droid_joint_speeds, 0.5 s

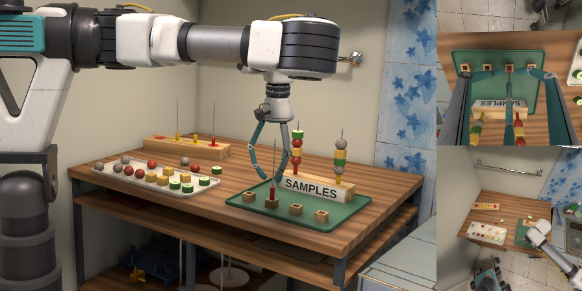R joints 91 125 -99 136 83 -82 -7, 208 -564 89, 0 0 -100, 94 33 0, 31, tips 0 -22 200, 19 11 199, -19 11 200. Torso joints 326. Base. Camera -1043 -327 501, 96 -7 -26, -7 -100 2

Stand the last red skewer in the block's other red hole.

[0.01, -0.04, -0.21, -0.04, -0.15, 0.15, 0.03, 0.82, 0.000, 0.000, 0.000, 0.000, 0.000, 0.000, 0.000, 0.000, 0.000, 0.003, 0.000, 0.000, 0.000]
